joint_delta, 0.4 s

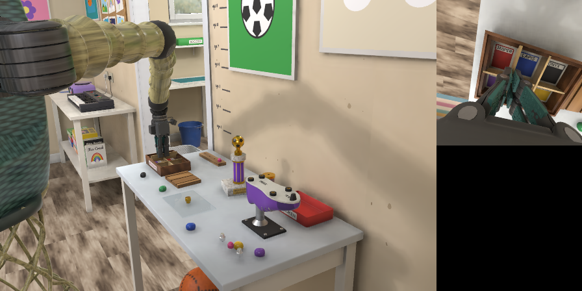R joints 95 -9 36 51 134 54 77, 910 134 816, 1 -1 -100, -55 -83 0, 3. Torso joints 749. Base. Camera -407 -877 1344, 84 46 -29, 48 -88 -3

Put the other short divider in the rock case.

R499500500500498499501497 B500500500
